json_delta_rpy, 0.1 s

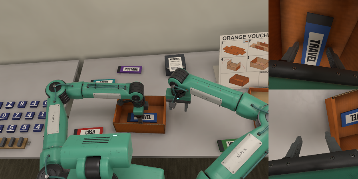R 525 -172 124, 0 0 -100, 0 100 0, 60. L 518 21 23, -1 -1 -100, 99 11 -1, 72. Base. Camera -134 -228 1070, 60 24 -76, 21 -97 -14

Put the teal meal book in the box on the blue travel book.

{"right": {"position": {"x": -0.3, "y": 0.0, "z": 0.2}}, "left": {"position": {"x": -0.1, "y": 0.1, "z": 25.6}}}
